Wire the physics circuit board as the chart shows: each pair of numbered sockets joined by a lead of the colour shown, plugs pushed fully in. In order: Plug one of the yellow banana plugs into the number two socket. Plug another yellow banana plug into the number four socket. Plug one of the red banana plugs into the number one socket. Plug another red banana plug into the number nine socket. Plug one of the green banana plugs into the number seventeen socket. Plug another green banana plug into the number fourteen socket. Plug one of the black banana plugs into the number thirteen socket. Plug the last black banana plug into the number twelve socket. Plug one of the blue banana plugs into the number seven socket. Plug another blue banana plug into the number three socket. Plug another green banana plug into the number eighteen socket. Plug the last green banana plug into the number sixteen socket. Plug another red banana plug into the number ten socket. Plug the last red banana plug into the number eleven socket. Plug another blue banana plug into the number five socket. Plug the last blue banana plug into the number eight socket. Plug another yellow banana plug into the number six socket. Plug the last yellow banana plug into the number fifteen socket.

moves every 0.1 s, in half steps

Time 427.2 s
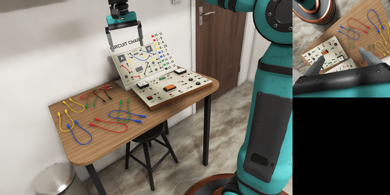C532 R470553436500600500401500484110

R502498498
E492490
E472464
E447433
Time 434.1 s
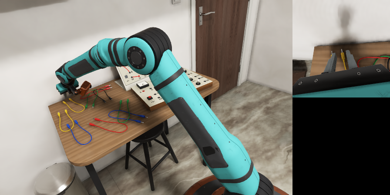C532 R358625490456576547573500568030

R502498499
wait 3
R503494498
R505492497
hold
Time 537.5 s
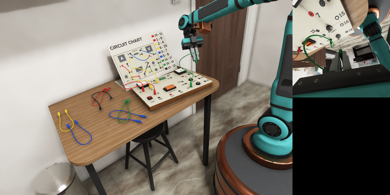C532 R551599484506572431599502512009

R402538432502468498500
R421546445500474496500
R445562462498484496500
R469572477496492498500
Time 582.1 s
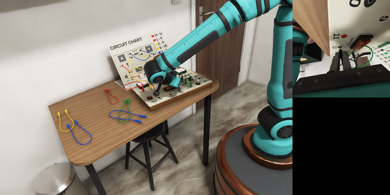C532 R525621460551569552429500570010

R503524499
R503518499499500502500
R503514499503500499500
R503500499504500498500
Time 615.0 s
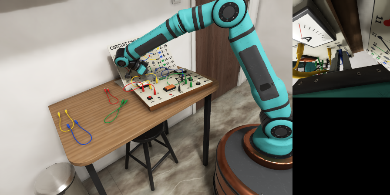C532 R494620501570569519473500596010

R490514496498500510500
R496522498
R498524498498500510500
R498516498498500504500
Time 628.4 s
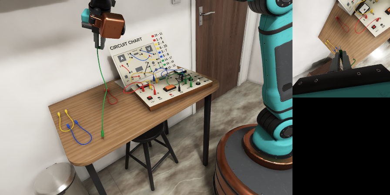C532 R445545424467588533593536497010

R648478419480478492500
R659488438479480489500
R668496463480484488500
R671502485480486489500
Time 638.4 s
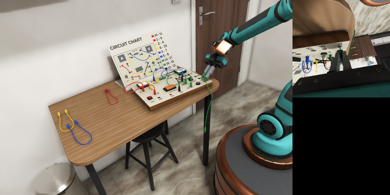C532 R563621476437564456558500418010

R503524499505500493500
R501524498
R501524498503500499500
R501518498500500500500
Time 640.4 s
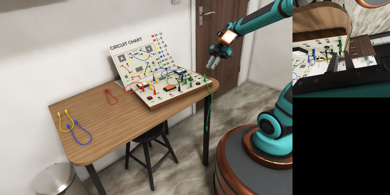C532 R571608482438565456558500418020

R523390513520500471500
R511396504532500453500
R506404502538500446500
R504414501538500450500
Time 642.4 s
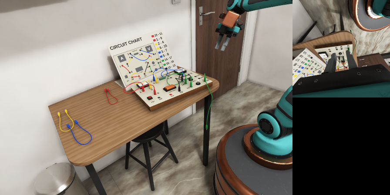C532 R590595500460590484548506412030

R548636546494492510500
R543648539494490512500
R540650536493488512500
R539650533491490513500
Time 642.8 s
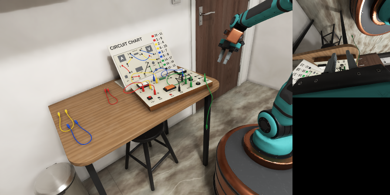C532 R597619507454586478552506415030

R538650533488492513500
R538648532484496512500
R533642529482496509500
R523620517485498505500
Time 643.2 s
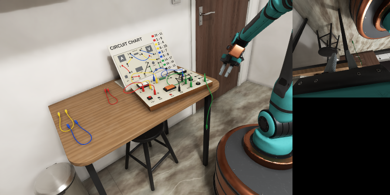C532 R603644513449580468555502416030

R512592509
R506556502
R503526499500500500500
hold
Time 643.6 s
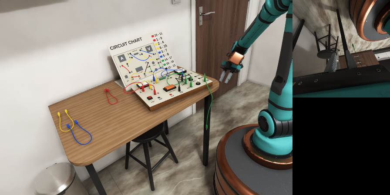C532 R604654513448579466555500417030

hold
hold
R508470507
R518440516501502498500
R530402526501504496500
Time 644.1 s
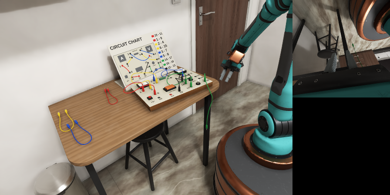C532 R605650515449579467555500416030

R536378532502506494500
R541360538504508493500
R545354540504510493500
R545352539505510491500
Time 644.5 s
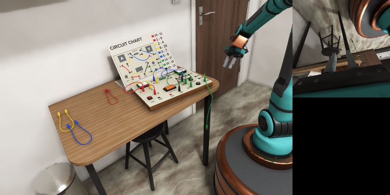C532 R611632520450581470552500414030

R545350540504512491500
R544350539504510491500
R545350540504510493500
R544352539503510493500
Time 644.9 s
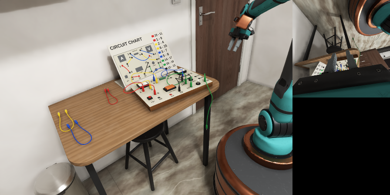C532 R619604528453585475546499411030

R540360537503508494500
R534382531503506494500
R527410524
R516444514
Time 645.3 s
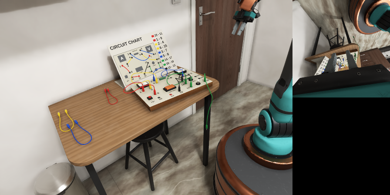C532 R626583534455587479542499409030

hold
hold
hold
hold
hold
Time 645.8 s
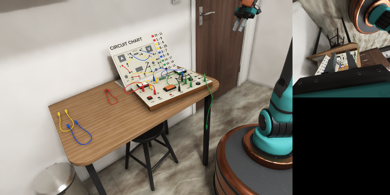C532 R627580534455587479542499409030

B497503500
B491508500
B485515500
B478521500
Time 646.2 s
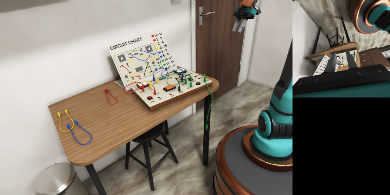C532 R624580531455586478542499409030

B472527499
B467532499
B463537500
B458541500
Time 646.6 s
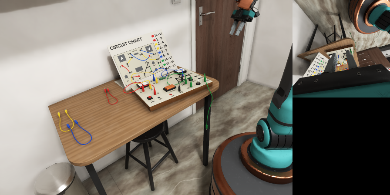C532 R615580517455586479542499409030

B455544499
B452546499
B451548500
B450549500
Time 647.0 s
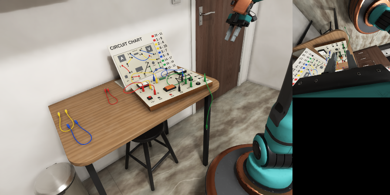C532 R597580491455586479542499409030

B450549499
B450548499
B452546500
B455543500
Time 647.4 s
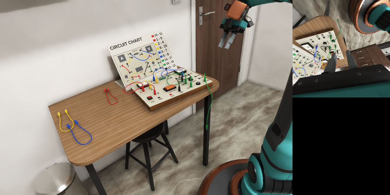C532 R580580467455587479541499409030

B459540499
B463537499
B467532500
B473526500
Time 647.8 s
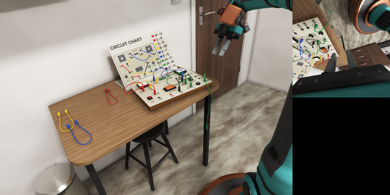C532 R568580450455587479541499409030

B479520500
B485515500
B491509500
hold
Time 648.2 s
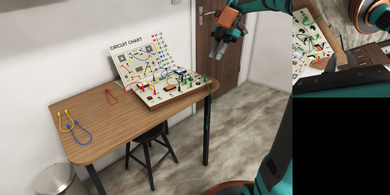C532 R561580440455587479541499409030

hold
hold
hold
R512524505500502502500
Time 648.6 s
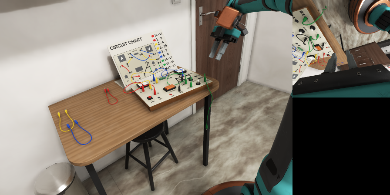C532 R561580440455587479541499409030

R525554515500506504500
R542590526501512506500
R553614533501518510500
R560630536501522512500
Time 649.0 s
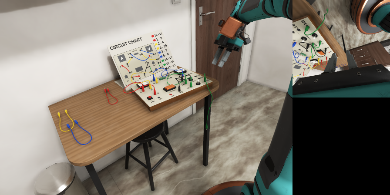C532 R567593444450585482536501407030

R559640536501526514500
R554644532502528514500
R547646527502530516500
R536650521503532518500
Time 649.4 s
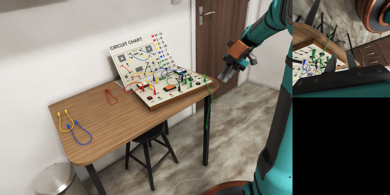C532 R575614449442580489523504403030

R528654517502534518500
R518656511503534516500
R512656508501532516500
R505656503502530516500
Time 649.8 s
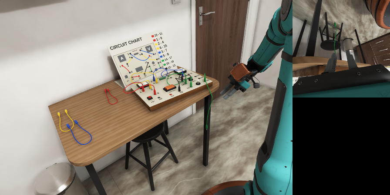C532 R580640453432574502504506400030

R502656499502528514500
R499654498502526512500
R499648498502522510500
R499626498501518508500
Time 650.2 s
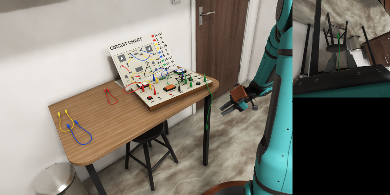C532 R581667453427567514487507401030

R499596498501512506500
R501556497
hold
R499506498
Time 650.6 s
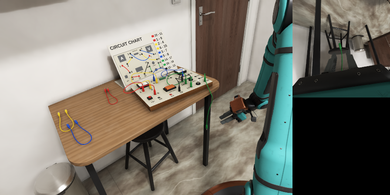C532 R581682453426564519481506402030

hold
hold
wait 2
R496496497
hold
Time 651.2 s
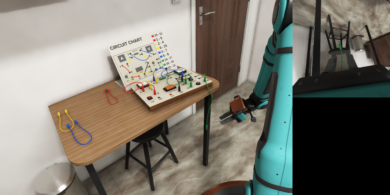C532 R581683453426564519480506402030

hold
R499498498
hold
hold
R492526506501502493500
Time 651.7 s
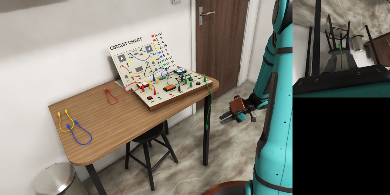C532 R580683453426564519480506402030

R484554513502502486500
R475570517502502481500
R469564519501500481500
R461544517501500486500
